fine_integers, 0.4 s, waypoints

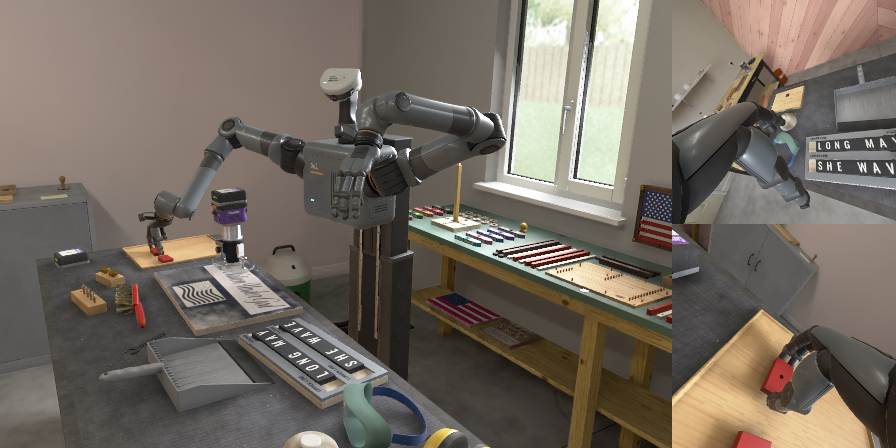R 427 -615 26, 0 -2 -100, -15 -99 2, 52, tips 17 12 123, 27 81 124, 6 81 124, -13 40 64. L 427 413 374, 0 1 -100, -90 -43 -1, 96, tips 17 13 122, 29 -106 123, 6 -107 125, -18 -107 121. Base. Camera 1280 1308 674, -65 -72 -27, -74 67 1
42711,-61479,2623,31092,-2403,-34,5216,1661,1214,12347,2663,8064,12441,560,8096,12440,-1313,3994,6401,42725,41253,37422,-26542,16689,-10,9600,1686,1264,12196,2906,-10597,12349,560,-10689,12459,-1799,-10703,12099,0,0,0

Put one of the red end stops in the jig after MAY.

43433,-61021,7628,31091,-2404,-26,3765,1756,2591,12244,2563,7262,12440,560,7295,12338,-1315,3994,6018,42670,41316,37418,-26469,16803,-48,9600,1685,1263,12196,2906,-10597,12349,560,-10689,12459,-1799,-10703,12099,-22,0,5
